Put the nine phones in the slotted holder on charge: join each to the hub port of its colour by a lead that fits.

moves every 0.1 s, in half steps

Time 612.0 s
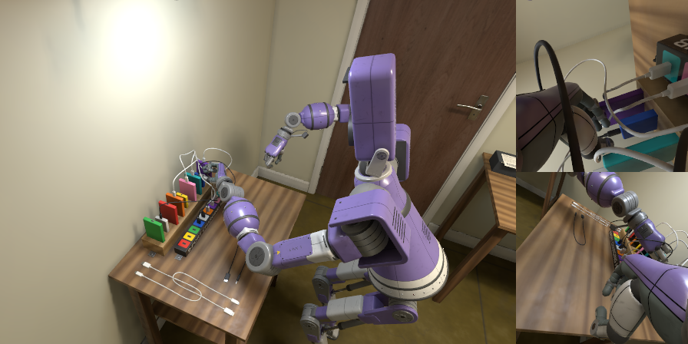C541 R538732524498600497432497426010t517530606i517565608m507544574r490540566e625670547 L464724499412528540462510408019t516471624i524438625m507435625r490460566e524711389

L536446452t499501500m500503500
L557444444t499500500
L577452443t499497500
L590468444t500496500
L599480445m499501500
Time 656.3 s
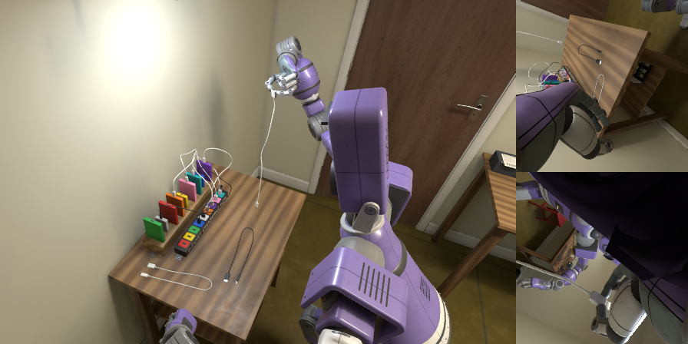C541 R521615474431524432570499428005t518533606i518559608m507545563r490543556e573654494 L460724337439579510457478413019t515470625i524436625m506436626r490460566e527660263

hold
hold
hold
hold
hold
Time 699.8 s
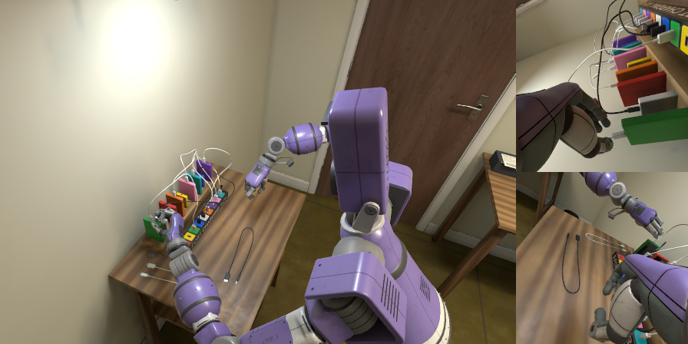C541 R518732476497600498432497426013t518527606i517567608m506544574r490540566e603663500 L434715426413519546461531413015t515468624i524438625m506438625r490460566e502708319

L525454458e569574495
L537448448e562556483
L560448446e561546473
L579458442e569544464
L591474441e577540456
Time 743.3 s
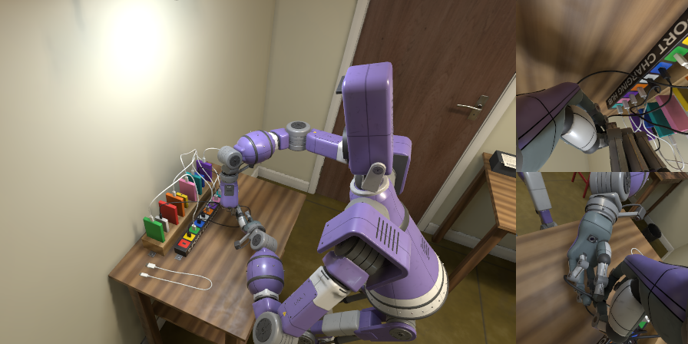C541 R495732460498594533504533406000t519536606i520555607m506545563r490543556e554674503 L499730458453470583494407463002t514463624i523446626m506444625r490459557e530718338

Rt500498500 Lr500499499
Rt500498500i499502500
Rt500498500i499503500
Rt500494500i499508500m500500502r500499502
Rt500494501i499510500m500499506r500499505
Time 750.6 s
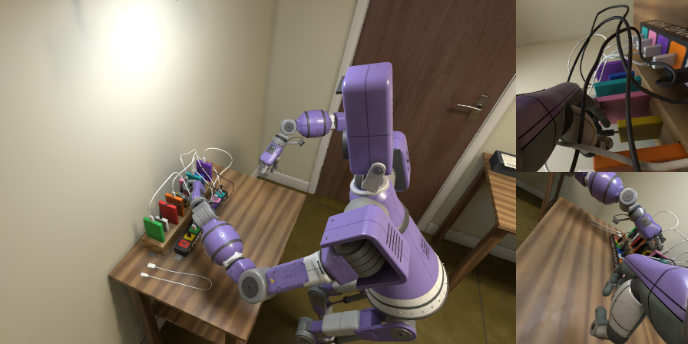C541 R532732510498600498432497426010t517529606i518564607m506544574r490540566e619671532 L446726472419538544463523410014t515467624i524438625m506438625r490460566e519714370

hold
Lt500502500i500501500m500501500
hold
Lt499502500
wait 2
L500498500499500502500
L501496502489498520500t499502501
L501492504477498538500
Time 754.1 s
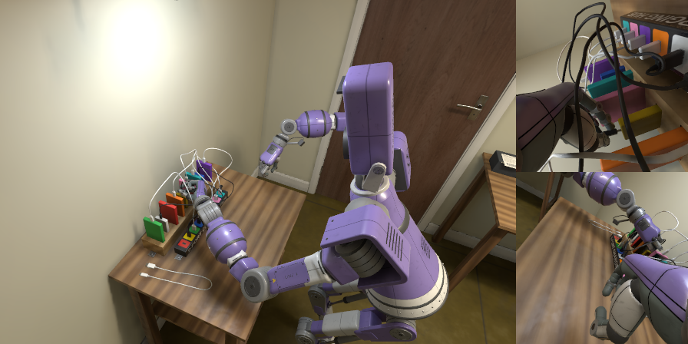C541 R532732510498600498432497426010t517529606i518564607m506544574r490540566e619671532 L446725473412526539461507408000t512462624i528448625m505447625r489457556e521715372

L498522494t508461479i491518492m500519489
L496526493499500498500t509456474i490520490m500522487
L496528493t510455473i491522489m499522486
L496530493499500496500t511456473i493524487m499523485
L495532491499500496500r500499500
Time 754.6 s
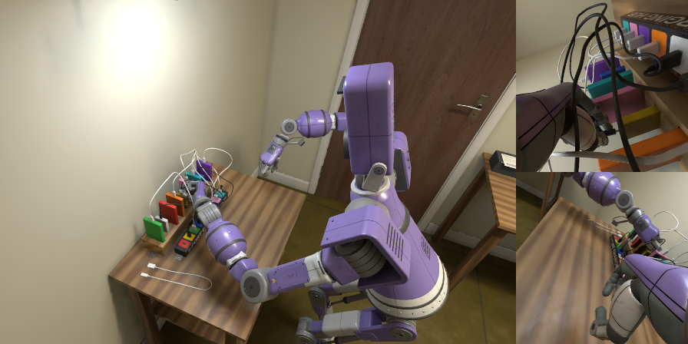C541 R532732510498600498432497426010t517529606i518564607m506544574r490540566e619671532 L446725472412526540461509408000t510460624i525447626m506446626r489457556e520715371

L495536491499498496500
L495536491
hold
L495536491495500495500
hold
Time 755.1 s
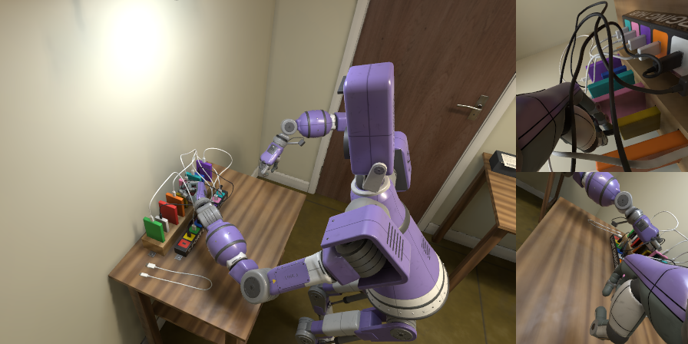C541 R532732510498600498432497426010t517529606i518564607m506544574r490540566e619671532 L446725472412525540461512408000t510460623i525447626m505446626r489456556e520715370

hold
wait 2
L495540491
L495542491495500495500
L495544491
L495544491495500495500
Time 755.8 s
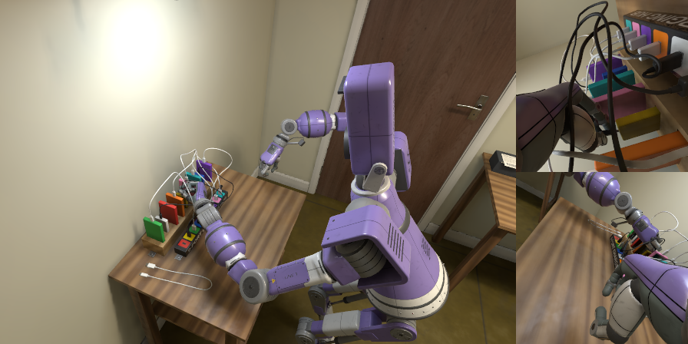C541 R532732510498600498432497426010t517529606i518564607m506544574r490540566e619671532 L446726472412525541461513409000t509459623i525447626m505445626r489456556e519714370

hold
hold
hold
L495540489
hold
L494540487
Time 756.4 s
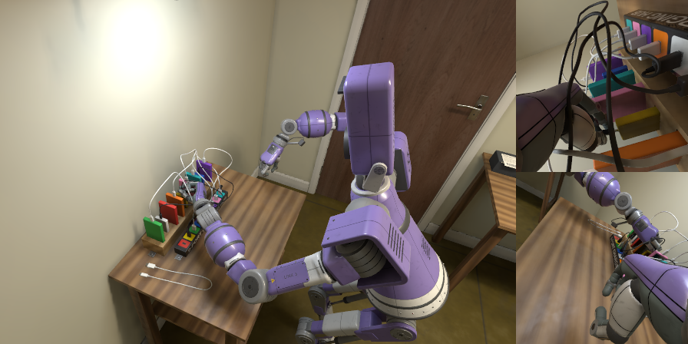C541 R532732510498600498432497426010t517529606i518564607m506544574r490540566e619671532 L446726472412525541461514409000t509458623i525446626m505445626r489456556e519714369

hold
hold
L495540489
hold
L495542489
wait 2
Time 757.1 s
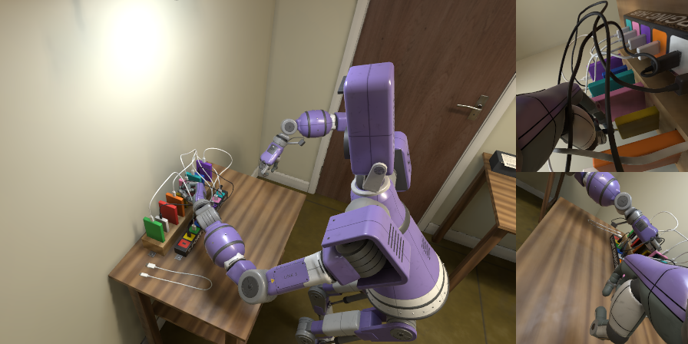C541 R532732510498600498432497426010t517529606i518564607m506544574r490540566e619671532 L446726472412525541461514409000t509457623i526445626m505445626r489456556e518713369

L494538487493498496500t512460475i492525487
L494534487495498495500t512461476i492525488m499523485
L494530487496500495500t512462477
L494526487497500497500
L494526487497500497500t511464478i492525488m499523486
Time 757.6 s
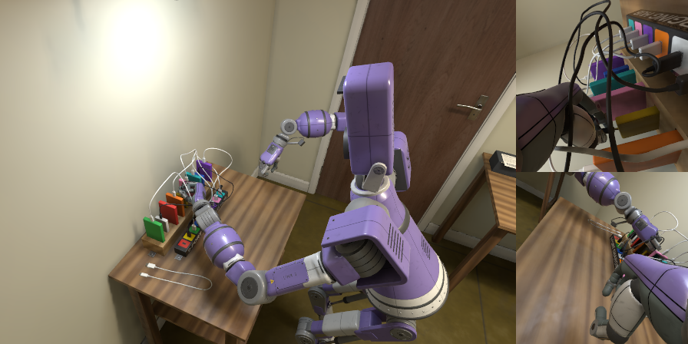C541 R532732510498600498432497426010t517529606i518564607m506544574r490540566e619671532 L445725471413525542461517409000t510456622i526443627m506444627r489456556e518713368

L494526487499498496500
hold
hold
hold
L493526491
L492524492t511464477i491526487m499524485
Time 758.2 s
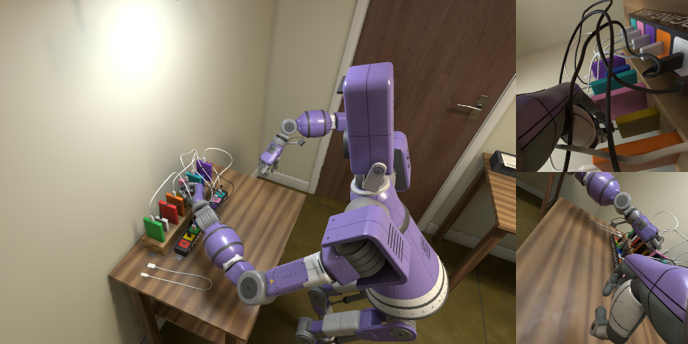C541 R532732510498600498432497426010t517529606i518564607m506544574r490540566e619671532 L445726471413526542462519410000t510456622i527443627m505444627r489456556e518713367

L492524492
L490526493
L490528493
L492530492
hold
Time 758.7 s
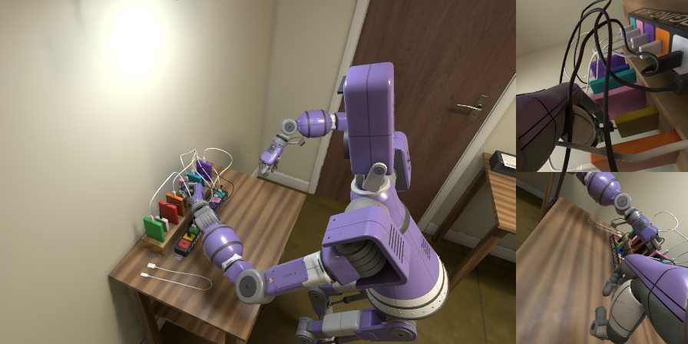C541 R532732510498600498432497426010t517529606i518564607m506544574r490540566e619671532 L445726471413526542462519410000t510455622i526442627m505444627r489456556e517712367

hold
hold
L492530492t511463476i491528486m499525484e497498497
L492534492e493492496
L491536490e488486493
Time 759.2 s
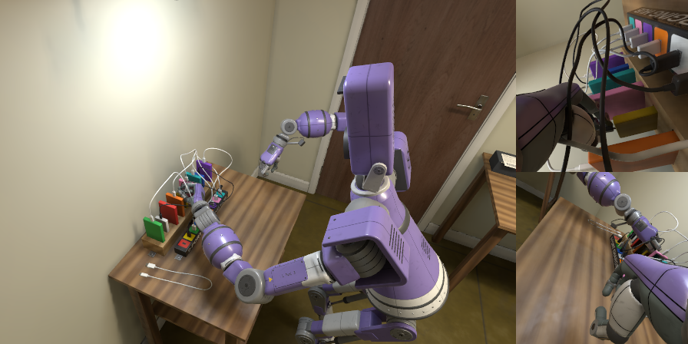C541 R532731510498600498432497426010t517529606i518564607m506544574r490540566e619671532 L445726471413525542462519410000t509454622i526442627m505444627r489456556e516711367

L489538489e485480492
L489536491
L491534490
L491536490
L492536488
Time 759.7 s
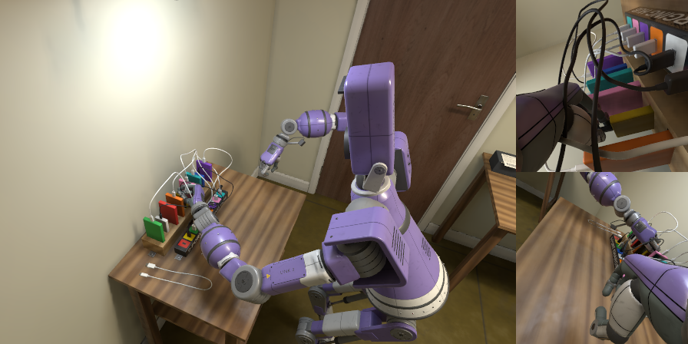C541 R532732510498600498432497426010t517529606i518564607m506544574r490540566e619671532 L444728471413525542462520410000t509454621i526442627m505444627r489456556e513707366

L492536488
L493536490
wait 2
L503522503491502498500t511468480i492526488m500523486r500501501e522528511
L504514499491500498500t508485492i495515493m500512492r501502504e548556522
L503510497t506506501i498502498m501499497r501503508e546552522
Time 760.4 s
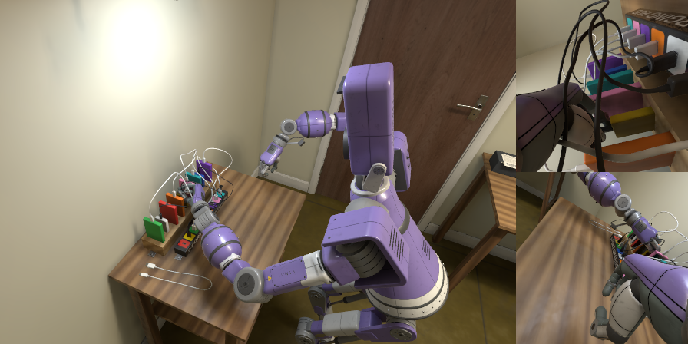C541 R532732510498600498432497426010t517529606i518564607m506544574r490540566e619671532 L445727471413527542461519410000t509455622i526442627m505444627r490458557e517712368

L503504497t506513503i499496499m501494499r500501507
Lt506515503i499497498m501493499r500501506
L503504497t504514503i498498499m501494500
L512502490t503512502m502496500
L523496485498500501500
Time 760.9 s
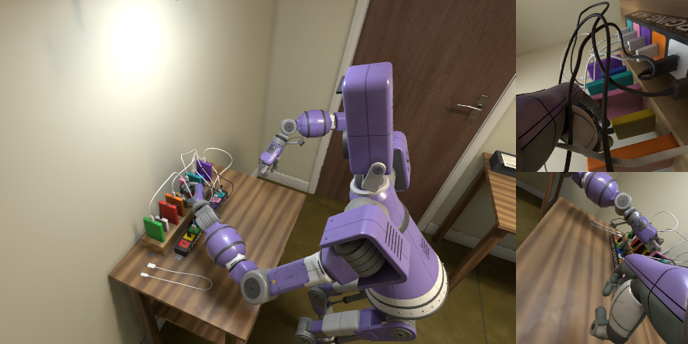C541 R532732510498600498432497426010t517529606i518564607m506544574r490540566e619671532 L445727472413527541462517409012t517466624i524438625m506438625r490460566e521716370

L529488479494500502500t500509501
L531478477488500503500t498506500
L526470474484500502500m500501500
L522470475482500503500t497501500m499502500
L514480484488500501500t498499500
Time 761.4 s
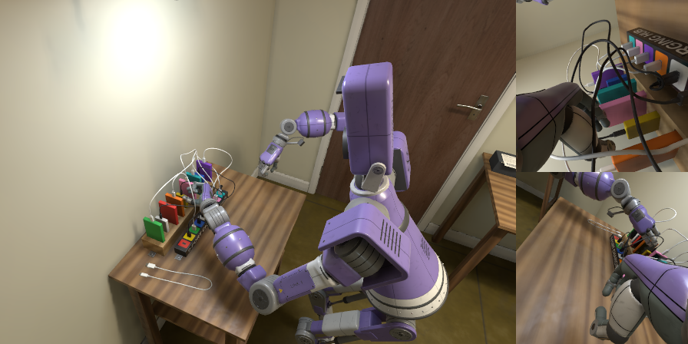C541 R532732510498600498432497426010t517529606i518564607m506544574r490540566e619671532 L453722466413530538462507408021t516473624i523438625m507437625r490460566e528722367

Lt498499500
Lt499496500m500501500
Lt500496500
Lt500496500
hold
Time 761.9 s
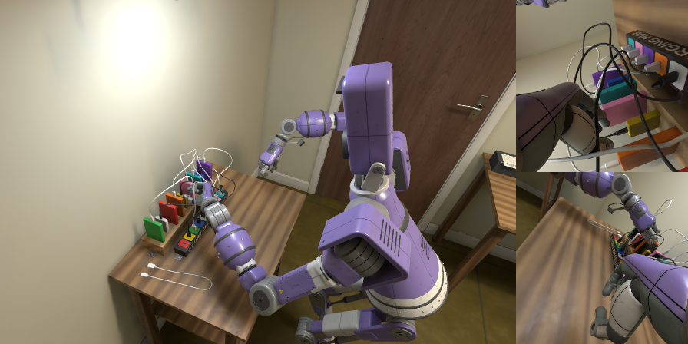C541 R532732510498600498432497426010t517529606i518564607m506544574r490540566e619671532 L454721465413531538462505408016t515469625i523438625m506438625r490460566e528722367

hold
hold
hold
hold
hold
hold
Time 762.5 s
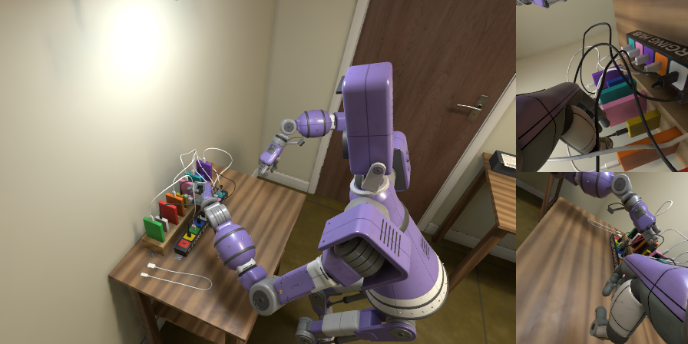C541 R532732510498600498432497426010t517529606i518564607m506544574r490540566e619671532 L454721465413531538462505408015t515468625i523438625m506438625r490460566e528722367

L510492491
L522484483
L530480475
L533480476
L532480474
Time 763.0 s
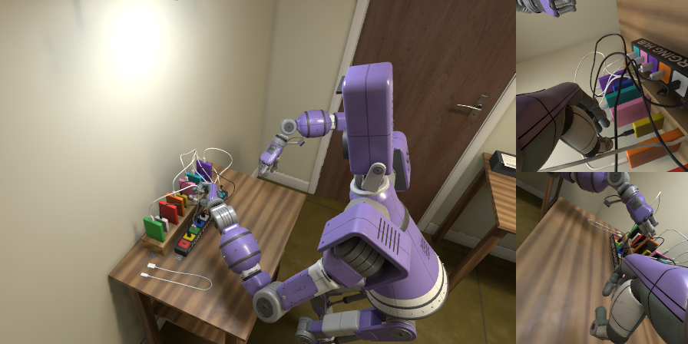C541 R532732510498600498432497426010t517529606i518564607m506544574r490540566e619671532 L460717460413531538462505408015t515468625i523438625m506438625r490460566e530724363

L534480474
L537482471e523514479
L539484468e526514476
L548488457e531516464
L557490451e537516454
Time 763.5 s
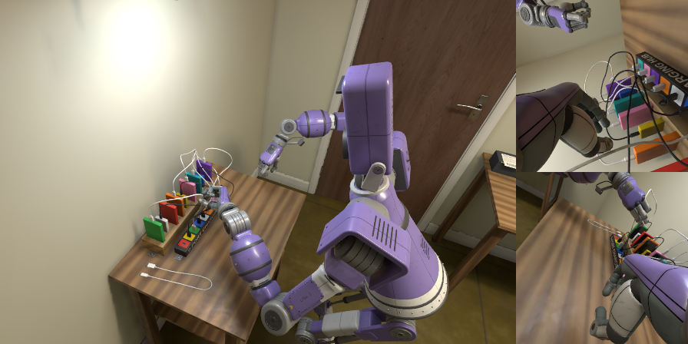C541 R532732510498600497432497426010t517529606i518564607m506544574r490540566e619671532 L471713451413531538462505408015t515468625i523438625m506438625r490460566e537727356

L562492447e542514451
L560492448e542510449
L550496457e538506456
L538498466e528504467
L520498482
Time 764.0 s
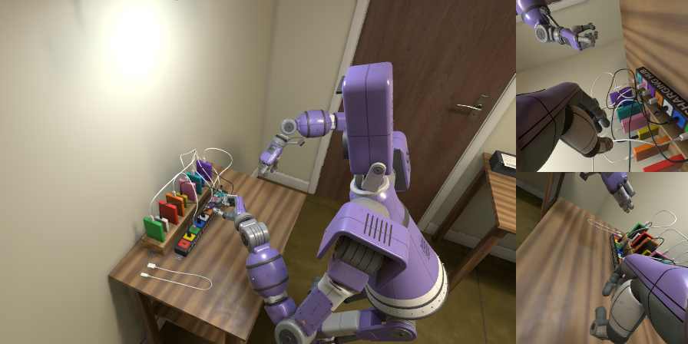C541 R532732510498600498432497426010t517529606i518564607m506544574r490540566e619671532 L483711441413531538462505408015t515468625i523438625m506438625r490460566e546730345

L507500494
hold
hold
hold
hold
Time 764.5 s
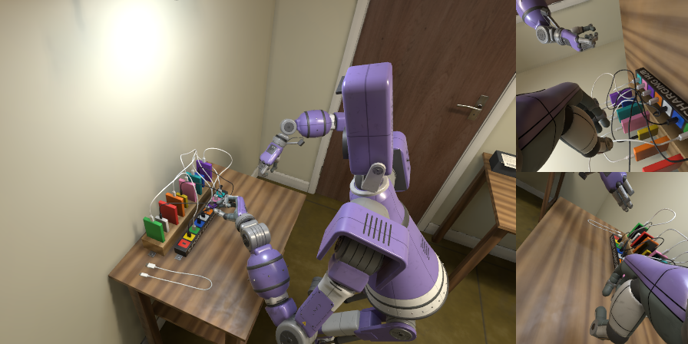C541 R532732510498600498432497426010t517529606i518564607m506544574r490540566e619671532 L484711440413531538462505408015t515468625i523438625m506438625r490460566e547730344

hold
hold
hold
hold
hold
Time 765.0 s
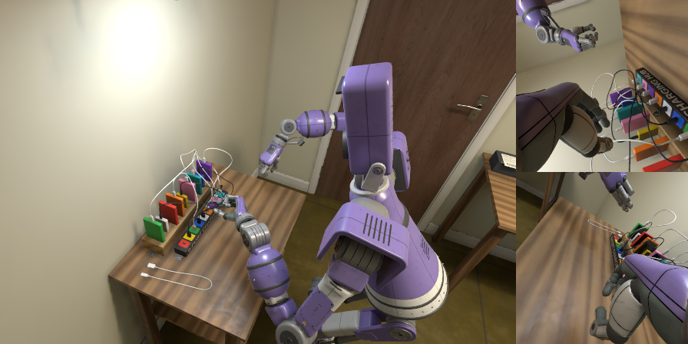C541 R532732510498600498432497426010t517529606i518564607m506544574r490540566e619671532 L484711440413531538462505408015t515468625i523438625m506438625r490460566e547730344

hold
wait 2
Lt514494499i502489502m500494502r500500501
Lt539478491i504460499m500472506r500501516
Lt548460476i503440487m500441499r497475548
Lt535448462i501437473m498430485r493424547
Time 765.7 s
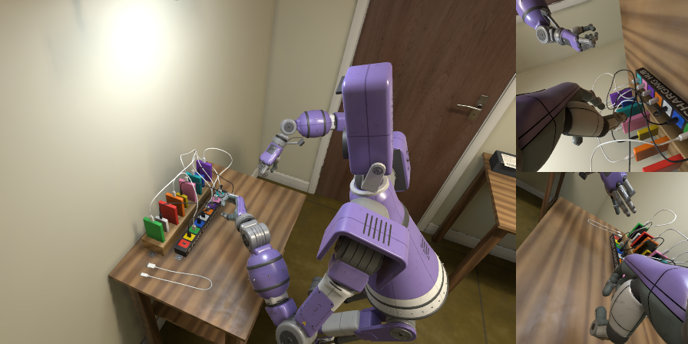C541 R532732510498600498432497426010t517529606i518564607m506544574r490540566e619671532 L484711440413531538462505408034t561440610i527388620m507394630r488451602e547730344

Lt504447456i499462478m498443475r493402517
Lt490466471m498469480r496425487
Lt491487490i500494494m499488490
Lt499502502i497506506m499501501r500491492
Lt498514510i491536523m499539519r500518511
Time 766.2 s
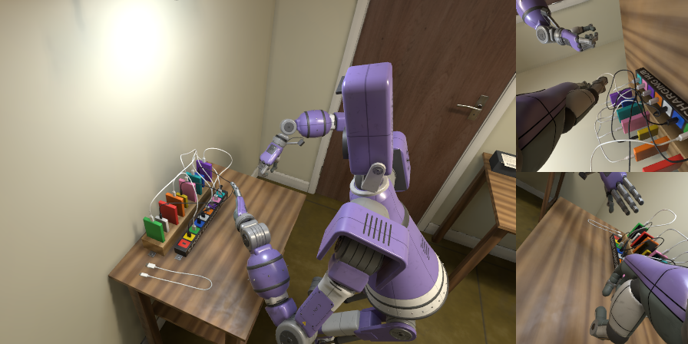C541 R532732510498600498432497426010t517529606i518564607m506544574r490540566e619671532 L484711440413531538462505408026t560401578i524365606m504354609r483360603e547730344

Lt488527512i491572526m500587506r504570513
Lt476539507i496579514m502594469r507595479
Lt468543495i499551502m503561449r506573453
Lt476530492r504529453
Lt488516495
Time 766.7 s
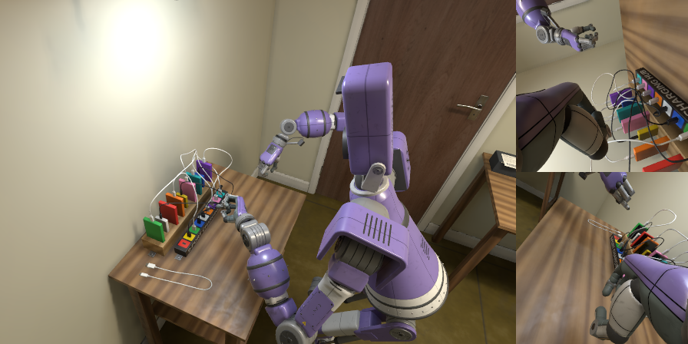C541 R532732510498600498432497426010t517529606i518564607m506544574r490540566e619671532 L484711440413531538462505408000t526452582i517447626m506456576r490460570e547730344

Lt494503496i500504499r500500492
L499500498499500498500t497501499i500504499m500500499
L496508487495502491500t497502499
L492518473489504482500i500502499
L488530456483506469500
